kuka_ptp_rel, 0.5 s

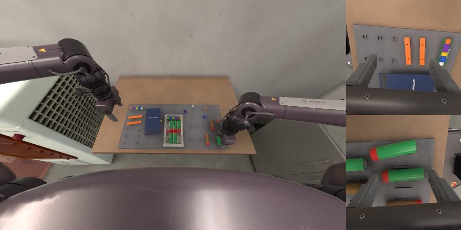R joints 97 62 -124 125 -65 -13 57, 341 -249 31, 0 0 -100, -100 -3 0, 76. L joints 122 56 -128 115 -73 12 54, 433 269 159, 0 0 -100, 100 -2 0, 80. Torso joints 809. Base. Head 0 58. Camera 124 0 625, 53 0 -85, 0 -100 0

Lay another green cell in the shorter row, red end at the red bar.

R: PTP_REL {A1 0.53, A2 -0.53, A3 -0.57, A4 -0.17, A5 0.19, A6 0.34, A7 0.29}
R: GRIP(57.8)
